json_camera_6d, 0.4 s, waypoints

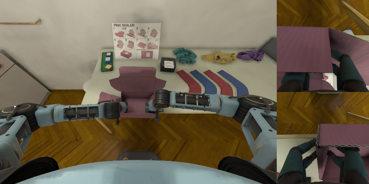R 96 106 633, -2 35 94, -100 -1 -2, 23, tips 19 -17 129, 19 22 130, -19 18 130, -19 -17 129. L -110 94 645, 1 7 100, -100 -1 1, 0, tips 18 7 130, 19 -7 130, -19 -6 130, -19 8 130. Base. Head 0 54. Camera 1390, 0 -58 -81
{"right": {"position": [0.096, 0.106, 0.633], "rotation": [-0.006, 0.938, -0.346, -1.000, -0.014, -0.021], "gripper": 0.023, "thumb": [0.019, -0.017, 0.129], "index": [0.019, 0.022, 0.130], "middle": [-0.019, 0.018, 0.130], "ring": [-0.019, -0.017, 0.129]}, "left": {"position": [-0.110, 0.094, 0.645], "rotation": [-0.008, 0.997, -0.072, -1.000, -0.007, 0.009], "gripper": 0.000, "thumb": [0.018, 0.007, 0.130], "index": [0.019, -0.007, 0.130], "middle": [-0.019, -0.006, 0.130], "ring": [-0.019, 0.008, 0.130]}, "base": [0.000, 0.000, 0.000], "head": [-0.002, 0.950]}

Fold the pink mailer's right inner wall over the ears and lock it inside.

{"right": {"position": [0.100, 0.107, 0.634], "rotation": [-0.002, 0.937, -0.348, -1.000, -0.005, -0.007], "gripper": 0.006, "thumb": [0.019, -0.009, 0.126], "index": [0.019, 0.005, 0.124], "middle": [-0.019, 0.001, 0.123], "ring": [-0.019, -0.002, 0.123]}, "left": {"position": [-0.110, 0.094, 0.647], "rotation": [-0.008, 0.997, -0.074, -1.000, -0.008, 0.008], "gripper": 0.000, "thumb": [0.019, -0.001, 0.127], "index": [0.018, 0.007, 0.124], "middle": [-0.020, 0.009, 0.123], "ring": [-0.020, -0.007, 0.123]}, "base": [0.000, 0.000, 0.000], "head": [-0.002, 0.950]}
